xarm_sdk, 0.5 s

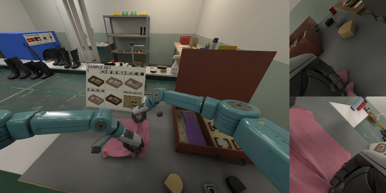R 539 33 15, 0 1 -100, 7 100 1, 0, tips 16 43 122, 21 58 125, 5 57 124. L 369 51 15, 0 0 -100, 5 100 0, 0, tips 16 -43 122, 21 -58 125, 4 -55 123. Base. Head 0 37. Camera 160 0 490, 80 0 -60, 0 -100 0
right.set_servo_cartesian([539.4, 32.9, 15.0, 179.5, 0.1, 176.0])
right.set_gripper_position(1)
right.move_thumb(16.1, 42.6, 121.8)
right.move_index(20.8, 58.5, 125.2)
right.move_middle(4.6, 56.9, 124.0)
left.set_servo_cartesian([369.1, 50.9, 15.2, -179.9, 0.0, 177.0])
left.set_gripper_position(0)
left.move_thumb(16.1, -43.2, 121.5)
left.move_index(21.2, -57.8, 124.5)
left.move_middle(3.9, -55.2, 123.2)
base.move(0.0, 0.0, 0.0)
head.move(0.1, 37.2)

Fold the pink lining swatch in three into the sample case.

right.set_servo_cartesian([540.4, 30.5, 27.6, 180.0, 0.2, 176.2])
right.set_gripper_position(0)
right.move_thumb(16.1, 48.1, 119.7)
right.move_index(20.7, 48.8, 122.1)
right.move_middle(4.8, 54.4, 123.0)
left.set_servo_cartesian([369.0, 52.9, 29.2, -180.2, -0.2, 177.0])
left.move_thumb(16.4, -47.7, 120.3)
left.move_index(20.2, -48.7, 121.6)
left.move_middle(3.9, -54.2, 123.2)
head.move(0.2, 37.1)
